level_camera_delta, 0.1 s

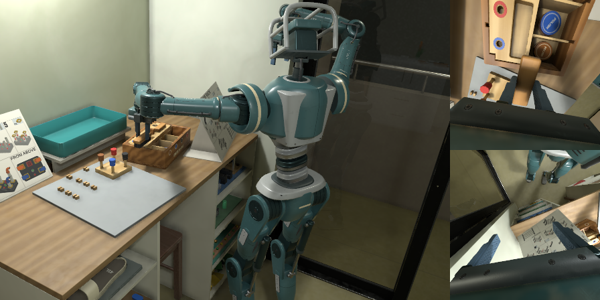R 277 397 1811, -1 100 0, -61 0 -79, 110. L -307 721 1603, 0 100 -1, 94 0 -33, 33. Base. Camera 869, 3 43 90, 100 -7 0

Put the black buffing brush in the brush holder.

R500500500 L501501552501497501467 B500500500
